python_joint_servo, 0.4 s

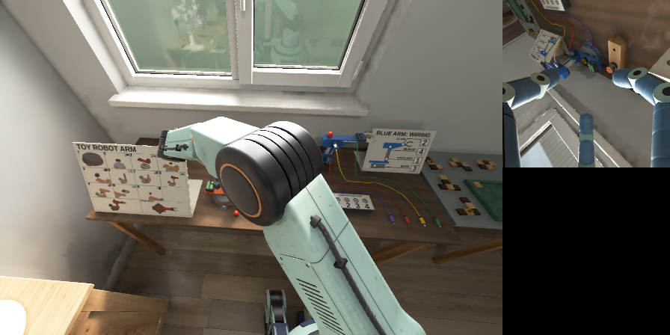R joints -48 41 76 -54 92 15, 459 251 240, 30 -76 -57, 70 58 -41, 64, tips 0 -40 146, 34 20 146, -34 20 146. Torso joints 202. Base. Camera 52 215 724, 62 4 -78, 6 -100 0
arm.servo_j([-0.831, 0.715, 1.331, -0.944, 1.599, 0.259])
arm.gripper.move(0.064)
arm.move_thumb(0.000, -0.040, 0.146)
arm.move_index(0.034, 0.020, 0.146)
arm.move_middle(-0.034, 0.020, 0.146)
torso.move(0.202)
base.move(0.000, 0.000, 0.000)

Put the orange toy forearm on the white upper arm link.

arm.servo_j([-0.756, 0.698, 1.183, -0.772, 1.565, 0.298])
